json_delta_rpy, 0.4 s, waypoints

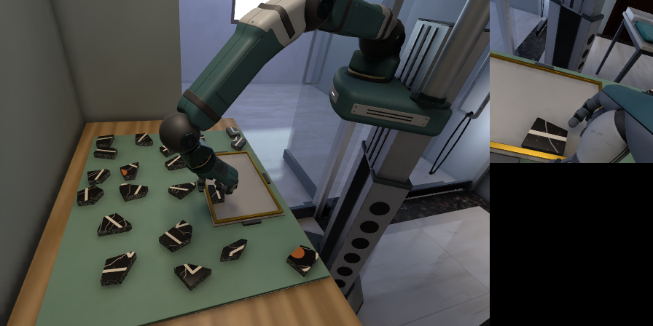R 411 364 71, 29 -30 -91, -94 -26 -22, 33, tips 15 13 124, 15 80 125, 6 44 74. Base. Camera 261 866 515, 13 -82 -56, -97 -23 11

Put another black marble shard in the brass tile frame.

{"arm": {"position": {"x": -3.7, "y": 57.4, "z": 9.6}, "rotation": {"roll": 11.2, "pitch": -17.5, "yaw": -25.8}, "grip": 0.36, "thumb": {"thumb_x": 0.1, "thumb_y": -0.6, "thumb_z": 0.0}, "index": {"index_x": 0.0, "index_y": 0.4, "index_z": 0.0}, "middle": {"middle_x": 0.0, "middle_y": 0.0, "middle_z": 0.1}}}
